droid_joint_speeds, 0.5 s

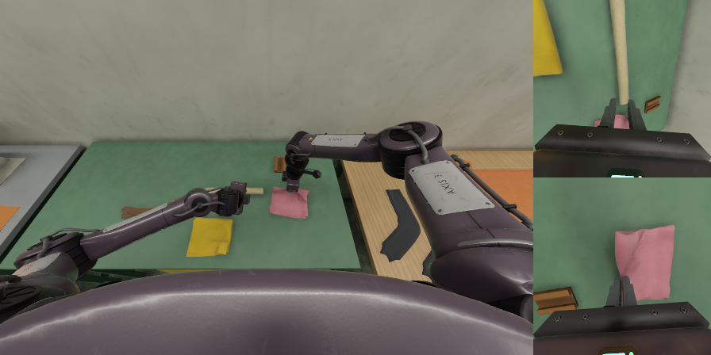R joints 80 14 -121 64 -56 5 62, 533 -109 940, 0 0 -100, -99 14 0, 3. L joints 28 44 -65 111 -25 -59 -4, 472 94 1001, 56 -11 -82, 80 -16 57, 20. Torso joints 943. Base. Head 0 56. Camera 128 1 1642, 55 0 -83, 0 -100 0

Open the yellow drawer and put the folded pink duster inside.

[0.05, 0.06, 0.03, 0.14, -0.04, -0.04, 0.05, 1.00, 0.03, 0.07, -0.15, 0.04, 0.25, 0.04, -0.12, 0.82, 0.000, 0.000, 0.000, 0.000, 0.00, 0.00]
